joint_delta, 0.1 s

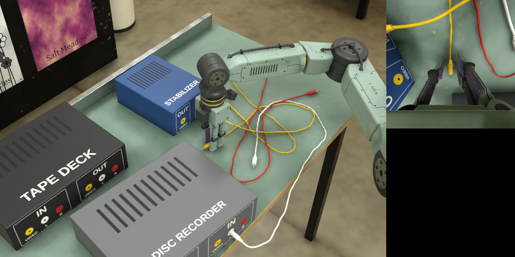R joints 60 96 -85 103 97 -93 -24, 722 -69 19, 0 0 -100, -92 39 0, 28. Torso joints 602. Base. Camera 322 845 1038, 32 -64 -70, -90 -44 -1

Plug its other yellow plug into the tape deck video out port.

R500500500501499500500472 B500500500
